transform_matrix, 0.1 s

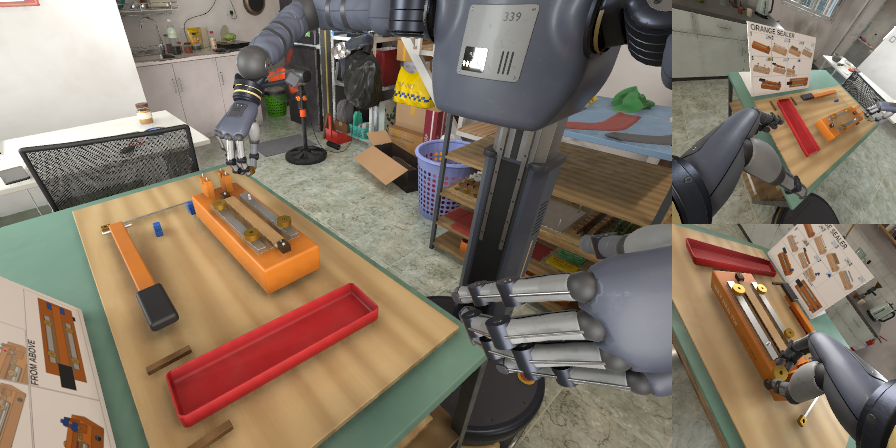R 461 -332 123, 0 1 -100, 86 50 0, 19, tips 16 30 124, 24 64 125, 6 63 125, -10 43 56, -22 42 51. L 517 298 255, -36 -74 -57, -93 31 18, 96, tips 15 12 123, 21 -106 124, 4 -106 125, -13 -107 122, -28 -104 102. Base. Camera 766 371 441, -51 -67 -54, -78 63 -3
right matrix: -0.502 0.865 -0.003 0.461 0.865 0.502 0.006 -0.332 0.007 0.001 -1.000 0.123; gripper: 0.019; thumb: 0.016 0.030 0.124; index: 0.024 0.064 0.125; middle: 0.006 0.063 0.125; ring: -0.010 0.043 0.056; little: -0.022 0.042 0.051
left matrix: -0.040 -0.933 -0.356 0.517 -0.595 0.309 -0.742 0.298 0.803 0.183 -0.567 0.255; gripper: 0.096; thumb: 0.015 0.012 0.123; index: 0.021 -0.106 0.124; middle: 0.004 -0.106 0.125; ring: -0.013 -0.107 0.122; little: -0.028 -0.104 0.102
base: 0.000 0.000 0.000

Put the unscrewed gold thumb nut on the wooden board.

right matrix: -0.213 0.977 -0.001 0.455 0.977 0.213 0.006 -0.344 0.006 0.000 -1.000 0.123; gripper: 0.004; thumb: 0.017 0.041 0.121; index: 0.023 0.058 0.123; middle: 0.006 0.059 0.123; ring: -0.010 0.044 0.056; little: -0.021 0.041 0.051
left matrix: -0.040 -0.934 -0.356 0.517 -0.595 0.309 -0.742 0.298 0.803 0.182 -0.568 0.255
